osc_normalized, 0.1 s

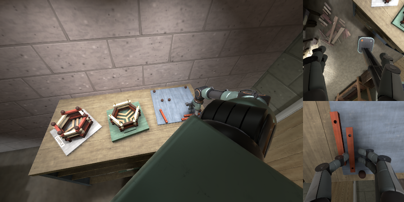R 252 -657 905, 0 0 -100, 81 -59 0, 21, tips 0 -20 145, 12 19 147, -12 18 147. L 380 351 1441, 0 0 -100, 0 -100 0, 126, tips 0 75 145, 12 -74 147, -12 -74 147. Base. Head -45 50. Camera 106 -56 1683, 45 -45 -77, -71 -71 0

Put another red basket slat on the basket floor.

[0.009, -0.006, -0.005, 0.000, 0.000, 0.000, 0.67, 0.000, 0.000, 0.000, 0.000, 0.000, 0.000, 0.000, 0.000, 0.000, 0.002, 0.001, -0.001, 0.000, 0.000, 0.000, -1.00, 0.000, 0.000, 0.000, 0.000, 0.000, 0.000, 0.000, 0.000, 0.000, 0.000, 0.000, 0.000, 0.000, 0.000]
